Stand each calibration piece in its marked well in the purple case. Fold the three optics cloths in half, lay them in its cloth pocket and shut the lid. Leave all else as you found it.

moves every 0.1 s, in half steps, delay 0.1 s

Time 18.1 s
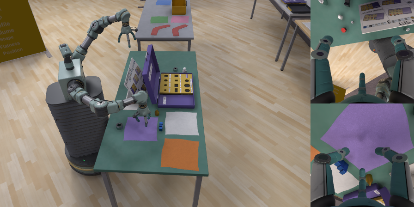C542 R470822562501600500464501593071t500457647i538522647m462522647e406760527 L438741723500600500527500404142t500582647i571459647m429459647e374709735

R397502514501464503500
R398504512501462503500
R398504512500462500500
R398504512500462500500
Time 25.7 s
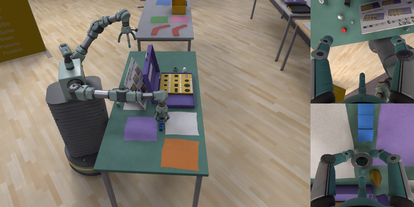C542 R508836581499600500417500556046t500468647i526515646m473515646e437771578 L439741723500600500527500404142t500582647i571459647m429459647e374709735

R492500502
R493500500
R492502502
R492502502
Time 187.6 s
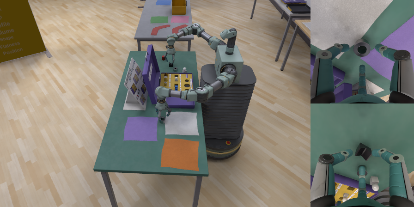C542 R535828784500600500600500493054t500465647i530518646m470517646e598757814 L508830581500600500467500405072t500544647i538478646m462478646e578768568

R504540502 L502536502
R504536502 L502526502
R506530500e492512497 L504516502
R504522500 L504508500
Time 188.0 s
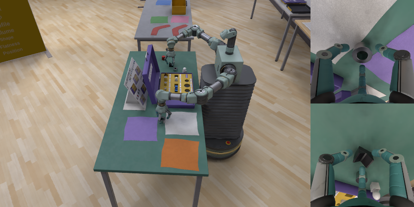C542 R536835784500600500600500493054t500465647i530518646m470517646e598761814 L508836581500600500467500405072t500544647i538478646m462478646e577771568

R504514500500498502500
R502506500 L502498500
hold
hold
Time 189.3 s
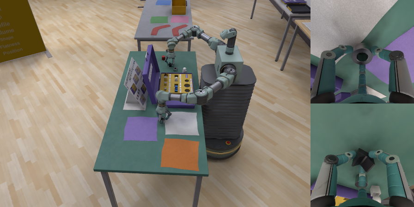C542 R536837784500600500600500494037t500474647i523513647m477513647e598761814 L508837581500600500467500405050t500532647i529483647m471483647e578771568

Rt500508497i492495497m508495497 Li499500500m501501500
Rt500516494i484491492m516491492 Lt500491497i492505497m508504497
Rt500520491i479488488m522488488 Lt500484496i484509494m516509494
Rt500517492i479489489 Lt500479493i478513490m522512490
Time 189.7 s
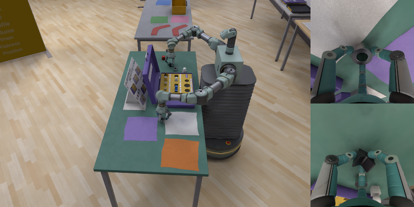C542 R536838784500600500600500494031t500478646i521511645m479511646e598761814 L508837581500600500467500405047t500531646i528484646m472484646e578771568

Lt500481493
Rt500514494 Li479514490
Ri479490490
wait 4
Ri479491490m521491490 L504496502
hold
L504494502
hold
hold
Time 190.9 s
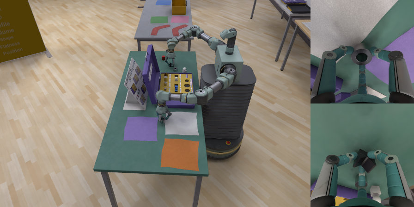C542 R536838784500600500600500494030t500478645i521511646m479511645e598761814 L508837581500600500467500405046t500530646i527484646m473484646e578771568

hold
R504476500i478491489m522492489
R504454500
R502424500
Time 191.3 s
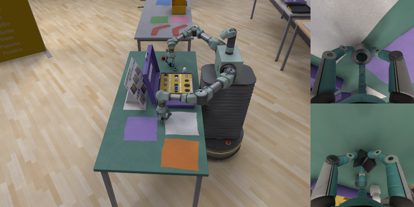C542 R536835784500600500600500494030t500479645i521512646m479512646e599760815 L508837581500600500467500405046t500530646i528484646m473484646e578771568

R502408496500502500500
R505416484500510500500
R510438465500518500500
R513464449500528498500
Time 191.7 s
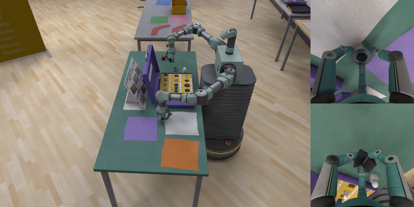C542 R537821781499600500599501489030t500479645i521512646m479512646e600753814 L508837581500600500467500405046t500530646i528484646m473484646e578771568

R512476439500534500500i477492488m522492489
R514484435500536500500
R515486433500536500500
R515488433500536498500
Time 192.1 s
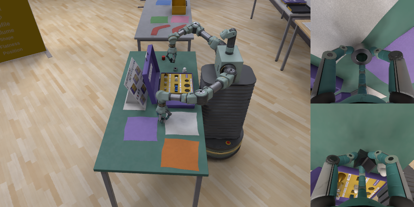C542 R539818769499600500594501467030t500479645i521513646m479512646e596752811 L508837581500600500467500405046t500530646i528484646m473484646e578771568

R515488433500536498500
R516488435500536500500e470492472
R516486435498536500500t500512495m523492489e472490472
R516486435498538500500
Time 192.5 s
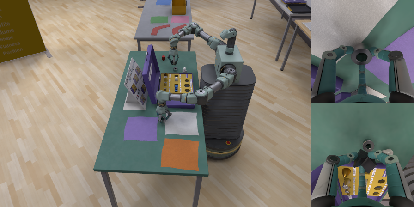C542 R541816757500600501584500446030t500480645i521513646m479512646e591750806 L508837581500600500467500405046t500530646i528484646m473484646e578771568

R515486433498538500500
R515488433500536500500
R513488433500536500500
R509490431500536500500
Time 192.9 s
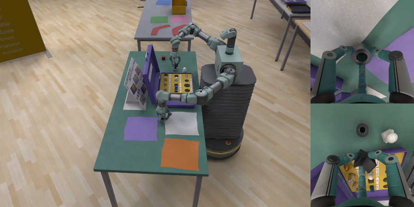C542 R543815744500600501569500428030t500480645i521513646m479512646e586749800 L508837581500600500467500405046t500530646i528484646m473484646e578771568

R505492427500538500500t500511495i477491488m524493488
R503494424498538500500
R503496424498536500500
R505496423498536500500
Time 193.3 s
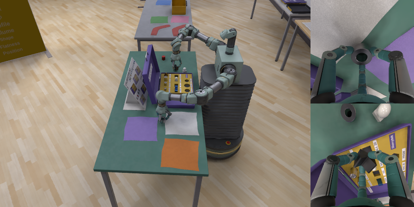C542 R543814730500600500550500413030t500480645i521513646m479513646e578750791 L508837581500600500467500405046t500530646i528484646m473484646e578771568

R505496425500536500500
R505496425500536500500
R503496424500536500500
R503496424498538500500 Lt500483494i478513490m521513490
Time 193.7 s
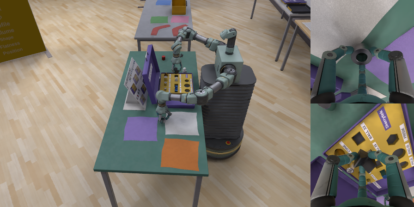C542 R544814716500600501528501404030t500480645i521513646m479513646e571750780 L508837581500600500467500405046t500530646i528484646m473484646e578771568

R503496424498538500500
R503496426498536500500
R503496426500534500500i477492488
R503508430500532500500
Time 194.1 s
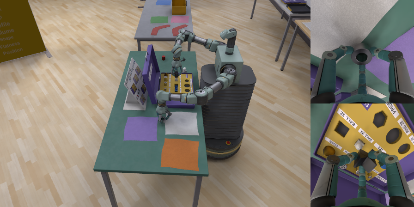C542 R544814701501600500505500400030t500480645i521513646m479513646e566752768 L508837581500600500467500405046t500530646i527484646m473484646e578771568

R502522436500526502500
R501540454t500510496i476492488
R500548474498506502500
R503546492
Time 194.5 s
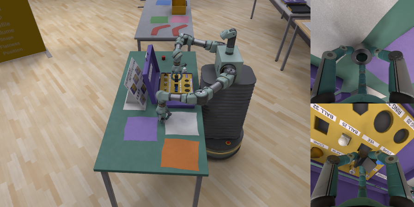C542 R543821692500600501493501400030t500480645i521513646m479513646e562757759 L508837581500600500467500405046t500530646i527484646m473484646e578771568

R504534500
R504518502
hold
hold
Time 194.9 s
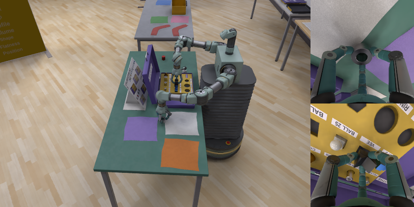C542 R544827691500600500493500400030t500480646i521513646m479513646e561761759 L508837581500600500467500405046t500530646i527484646m473484646e578771568

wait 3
Rt500509496i475493487m524493488
R502496504500500500500
hold
hold
Ri476493488m524494489
R502494502t500508497
hold
R502496502 Li479514490m522512490
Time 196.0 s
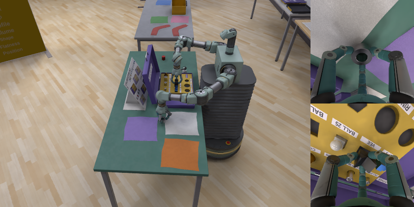C542 R543827692500600500493500400030t500479646i521513646m479513646e562761759 L508837581500600500467500405046t500530646i527484646m473484646e578771568

R502500502
R502504504
R502506504498502500500
R502506504
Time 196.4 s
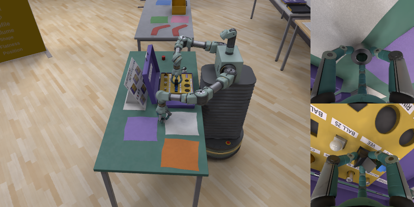C542 R543828692500600500493500400030t500480646i521513646m479513646e561762760 L508837581500600500467500405046t500530646i528484646m473484646e578771568

R504506502
R504506502m525494488
R504506502i475493487
R502506502
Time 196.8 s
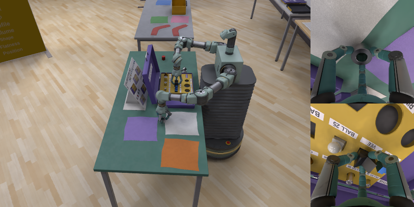C542 R543830692500600500492500400030t500480646i521513646m479513646e561763760 L508837581500600500467500405046t500530646i528484646m473484646e578771568

R502506502t500507497m524494489
R502506502
R502506502500500500500
R502504502i475494487
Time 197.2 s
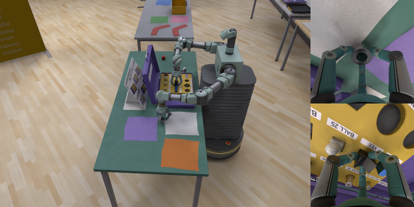C542 R543832692500600500492500400031t500479646i521513646m479513646e561765760 L508837581500600500467500405046t500530646i528484646m473484646e578771568

R502502502m525494488
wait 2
R504500502t500503499i487496495m513496496
Rt500499500i499500500m501500500
Rt500498500i501501500m499501500
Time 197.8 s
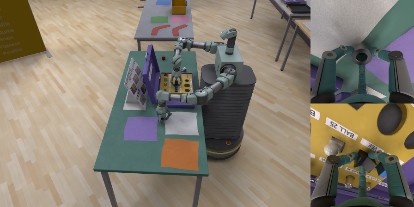C542 R543832692500600500492500400031t500479646i521513646m479513646e561765760 L508837581500600500467500405046t500530646i528484646m473484646e578771568

R502500502t500497500i502502500m498502500
Rt500497500i503502500m497502500
Rt500497500i502502500
Rm497502500
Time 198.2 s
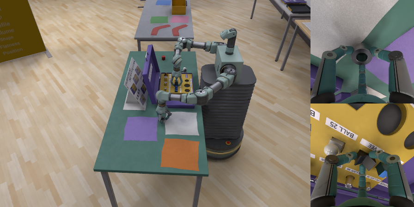C542 R543832692500600500492500400038t500475646i524515646m476514646e561765760 L508837581500600500467500405046t500530646i528484646m473484646e578771568

Rt500498500i501502500
Rt500498500m498502500
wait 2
Rm499502501
Ri501501500
hold
R502494500
R502482498t500501500 Li478513489m521513490
R502466496i499499500m499501501
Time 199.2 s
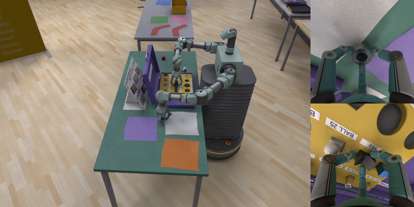C542 R543832691500600500492500400042t500474646i525516646m474517646e561764759 L508837581500600500467500405046t500530646i528484646m473484646e578771568

R502448496t500498501m501498501
R504436498t500497501i500499501m501498500
R504432500t500497501
R504444502
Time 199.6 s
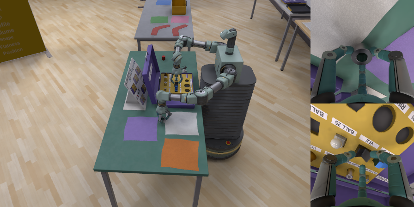C542 R543821691500600500492500400042t500472646i525515646m475515647e562758759 L508837581500600500467500405046t500530646i527484646m473484646e578771568

R502468502t500499500
hold
hold
hold
R512496523500488500500t500495500i504502500m496502500
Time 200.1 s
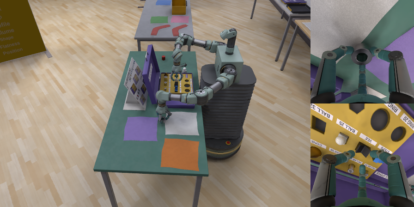C542 R543818691500600500492500400043t500471646i525515647m475515646e562755759 L508837581500600500467500405046t500530646i527484646m473485646e578771568

R521494547500474500500
R526492562500464500500
R526494564500464500500
R526494564500464500500m499500500
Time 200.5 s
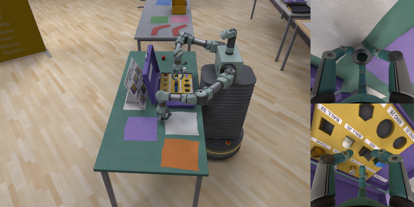C542 R547817698500600500508500400051t500466647i529517647m471517646e565754768 L508837581500600500467500405046t500530646i527484646m473485646e578771568

R526494564500464500500
R526492564500464500500
R526492564500464500500
R526494564500464500500
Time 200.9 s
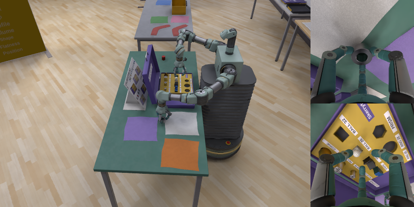C542 R551816710500600500531500405052t500466647i529517647m471517646e570752780 L508837581500600500467500405046t500530646i527484646m473485646e578771568

R526494562500464500500
R526494562502464500500
R526492562502464500500
R528494564500464500500
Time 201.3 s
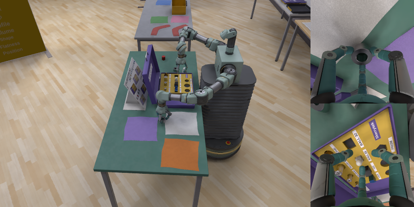C542 R555816722500600500552500415052t500466647i529517647m471517646e577751790 L508837581500600500467500405046t500530646i527484646m473485646e578771568

R526494562500464500500
R526496560500464500500
R524498554500464500500e539490539
R524500550500464500500e539490537
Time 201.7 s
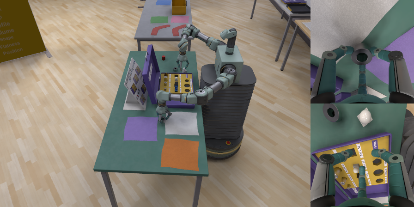C542 R560815733500600500571500429052t500466647i529517647m471517646e585750800 L508837581500600500467500405046t500530646i527484646m473485646e578771568

R521502547500464500500e534498534
R521502545500464500500
R521504543500464500500
R521504543502464500500
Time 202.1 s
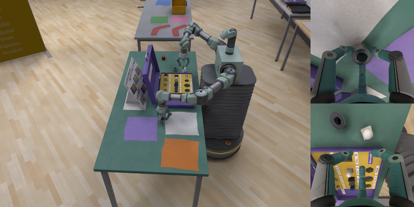C542 R564816741500600500585500448052t500466647i529517647m471517646e592750807 L508837581500600500467500405046t500530646i527484646m473485646e578771568

R521504543502464500500
R519502539500468500500
R516502531500474500500
R512502523500480500500
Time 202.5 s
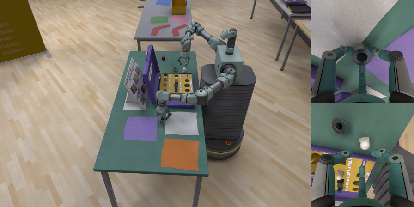C542 R567817749500600500595500468052t500466647i529517647m471517646e598750812 L508837581500600500467500405046t500530646i527484646m473485646e578771568

R509500517500486500500
R505498510500492500500 Lt500483494i479514490m522512490
hold
hold
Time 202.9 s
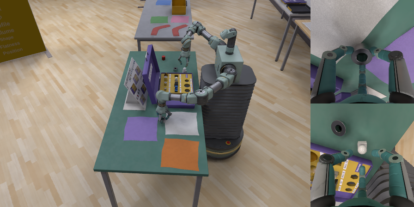C542 R568817751500600500597500476052t500466647i529517647m471517646e600751813 L508837581500600500467500405046t500530646i527484646m473485646e578771568

hold
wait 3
R504500500
hold
hold
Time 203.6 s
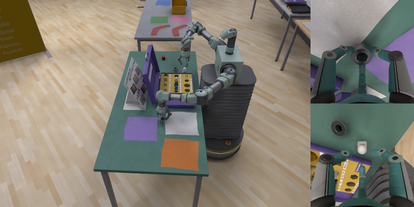C542 R568817751500600500597500476052t500466647i529517647m471517646e600751813 L508837581500600500467500405046t500530646i527484646m473484646e578771568

hold
R502504502
R502514502
R502526502
R502534502
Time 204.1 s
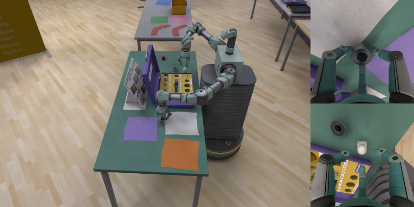C542 R568819751500600500597500476052t500466647i529517647m471517646e600752813 L508837581500600500467500405046t500530646i527484646m473484646e578771568

R502540502
R502540502
R504536502
R504528502
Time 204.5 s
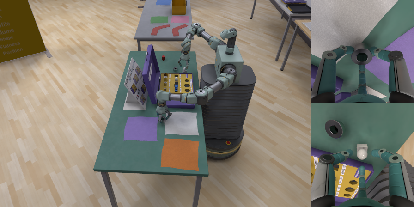C542 R568827751500600500597500476052t500466647i529517647m471517646e598756814 L508837581500600500467500405046t500530646i527484646m473484646e578771568

R504520502
R502514502
hold
hold
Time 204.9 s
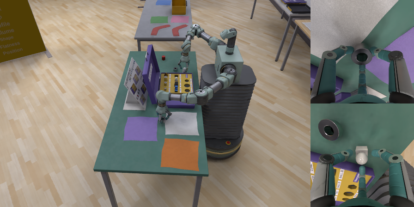C542 R568831751500600500597500476052t500466647i529517647m471517646e598758814 L508837581500600500467500405046t500530646i527484646m473484646e578771568

R502498500
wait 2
Rt500505500i496497500m504498500
hold
Rt500505500i496497500m504498500
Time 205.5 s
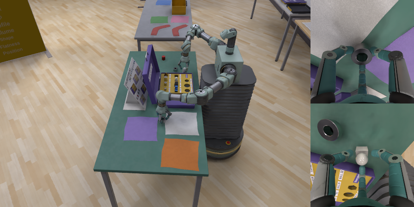C542 R568831751500600500597500476046t500470646i527516647m473516646e598758814 L508837581500600500467500405046t500530646i527484646m473484646e578771568

Rt500505500i496497500m504498500
Rt500505500i496498500m504498500
Rt500505500i496498500m504498500
Rt500505500i496498500m504497500
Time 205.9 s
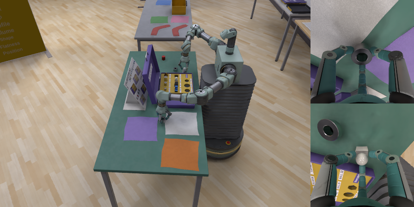C542 R568831751500600500597500476035t500476646i522513647m478513646e598758814 L508837581500600500467500405046t500530646i527484646m473484646e578771568

Rt500505500i496498500m504497500
Rt500499500i496498500m504497500
Rt500499500i496497500m500499500
Rt500504499i497498499m503498499
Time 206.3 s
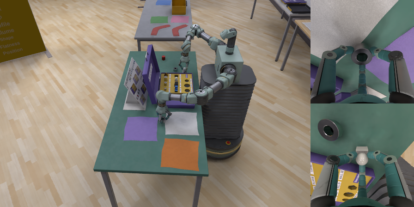C542 R568831751500600500597500476030t500476647i519510647m480511647e598758814 L508837581500600500467500405046t500530646i527484646m473484646e578771568

Rt500511496i490494495m511494495
Rt500513495i486493493m515492493
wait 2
Ri487492493
hold
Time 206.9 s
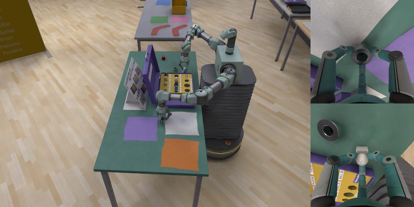C542 R568831751500600500597500476026t500479646i518511646m481511646e598758814 L508837581500600500467500405046t500530646i527484646m473484646e578771568

hold
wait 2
R502484502
R502468502
R502448500
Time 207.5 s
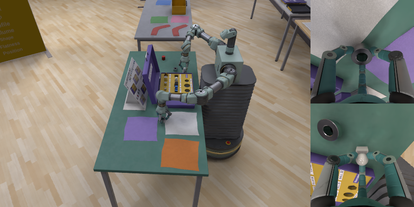C542 R568830751500600500597500476026t500479646i518510646m481511646e598757814 L508837581500600500467500405046t500530646i527484646m473484646e578771568

R502436500 Li478512490m522513490
R496434494500502502500t500512495i486492492m516491492e504462494
R489444487500506500500t500514494i484491491m518490491e491464483
R476464472500514500500t500515493i482490490m519489489e470474470
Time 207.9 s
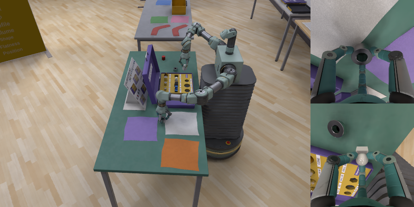C542 R568819751499600500597501475026t500479646i517510646m481511646e599751813 L508837581500600500467500405046t500530646i527484646m473485646e578771568

R465480458500520500500
R459492451500524500500t500515493
R454496449500524500500 L502496502
R454498447498524500500
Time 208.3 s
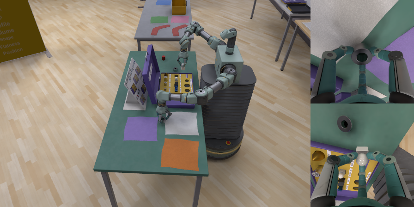C542 R561816743500600500593500463025t500479646i517510646m482511646e590749805 L508837581500600500467500405046t500530646i527484646m473485646e578771568

R454496447498524502500
R456498447500526502500
R457500451500524502500
R463510460500516500500 Li479514490m522512490
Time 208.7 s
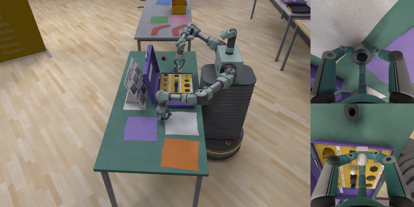C542 R552816733500600500586500449025t500479646i517510646m482511646e581749795 L508837581500600500467500405046t500530646i527484646m473485646e578771568

R472518472498508500500
R483520483
R489516491
R496510496
